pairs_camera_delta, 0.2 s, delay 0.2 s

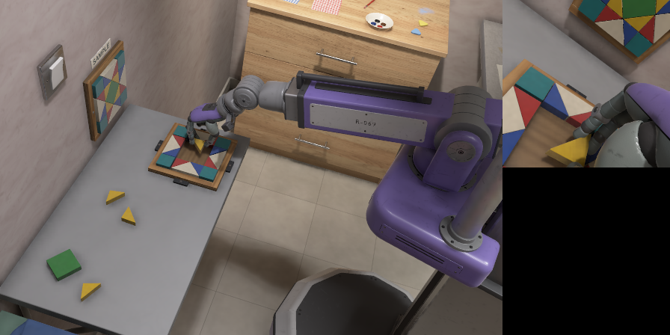R -138 -73 1444, -13 70 70, -92 -35 18, 19, tips 15 30 121, 25 67 123, 6 61 122, -8 28 64, -17 31 56. Base. Camera 1071, 12 -67 -73

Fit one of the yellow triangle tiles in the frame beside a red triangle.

position x=-2 y=+12 z=+13 rotation rx=-1.4 ry=+0.6 rz=-0.1 grip=-15 thumb thumb_x=+2 thumb_y=+12 thumb_z=-4 index index_x=-2 index_y=-10 index_z=-2 middle middle_x=+0 middle_y=-2 middle_z=-1 ring ring_x=+0 ring_y=+0 ring_z=-1 little little_x=+0 little_y=+0 little_z=+1 | base forward=+0 left=+0 turn_left=+0.0
